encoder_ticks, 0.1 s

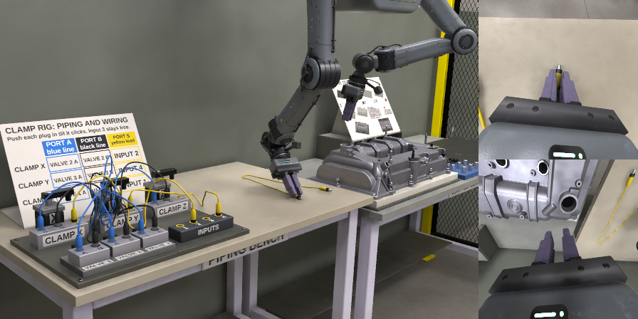R joints -36 39 -33 131 3 -69 28, 184 -174 226, 21 7 -97, -31 95 0, 20. L joints -11 2 -16 62 -6 -96 7, 110 209 19, -68 20 -71, 28 96 0, 12. Torso joints 774. Base. Camera -997 1619 537, 68 -70 -22, -71 -70 2
1637,2487,1669,3540,2086,1258,2369,20,1922,2076,1863,2757,1978,956,2126,12,774,0,0,2048

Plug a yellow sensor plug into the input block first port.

1637,2487,1670,3541,2086,1257,2369,20,1917,2078,1863,2765,1978,955,2126,0,774,0,0,2048
